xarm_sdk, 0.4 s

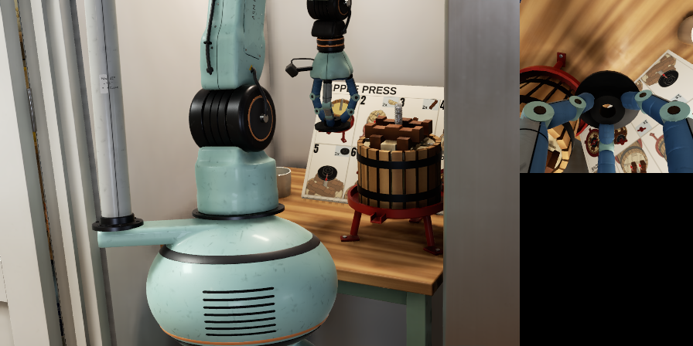R 333 -205 963, 1 0 -100, 95 -31 1, 32, tips 0 -23 147, 22 13 146, -20 12 146. Base. Camera -1533 -68 1423, 95 2 -30, 0 -100 -6
arm.set_servo_cartesian([333.1, -205.0, 962.7, 179.3, -0.2, 72.2])
arm.set_gripper_position(192)
arm.move_thumb(0.0, -23.3, 146.9)
arm.move_index(22.4, 13.3, 146.4)
arm.move_middle(-19.6, 11.5, 146.1)
base.move(0.0, 0.0, 0.0)

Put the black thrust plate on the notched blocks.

arm.set_servo_cartesian([280.5, -274.6, 1035.9, 179.5, 0.1, 63.0])
arm.set_gripper_position(105)
arm.move_thumb(0.0, -10.0, 141.0)
arm.move_index(5.8, 2.4, 138.4)
arm.move_middle(-4.5, 2.6, 138.4)
base.move(-0.3, 0.0, 0.0)
